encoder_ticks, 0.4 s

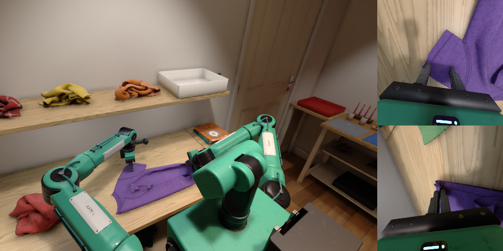R joints 113 47 -113 139 -129 80 10, 520 -183 32, 70 -4 -72, -72 3 -70, 4. L joints 103 23 -103 79 103 -85 -50, 670 95 15, 0 -1 -100, -97 26 0, 44. Torso joints 391. Base. Camera -130 313 757, 69 -51 -51, -56 -83 7
3337,2586,765,3625,583,2953,2165,4,3224,2307,878,2952,3226,1086,1474,44,391,0,0,2048

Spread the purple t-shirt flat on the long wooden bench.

3337,2585,765,3624,583,2953,2164,6,3222,2309,877,2956,3226,1084,1477,24,390,0,0,2048
